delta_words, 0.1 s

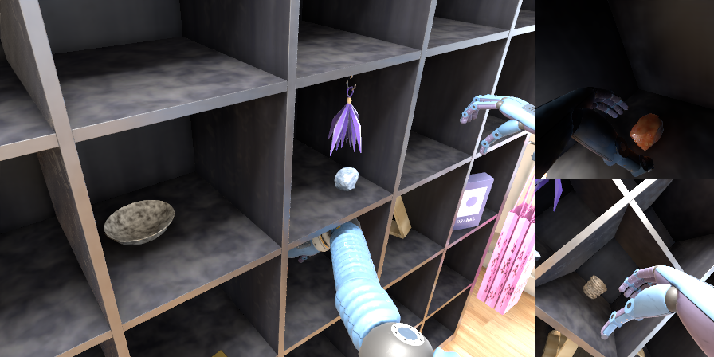R 499 416 893, -34 72 60, -43 -69 58, 69, tips 15 0 143, 23 84 142, 6 84 142, -10 84 138. L 56 848 931, -27 90 35, 95 19 23, 95, tips 15 14 141, 23 -96 142, 6 -97 142, -10 -97 137. Camera 914, 0 52 85, 100 -1 0

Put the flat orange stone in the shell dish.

R right 0 tipaway 0 open 1t500499499i500500500m500500500r500500500 L left 2 down 1 away 5 ccw 1 open 1t500500500i500500500m500500500r500500500
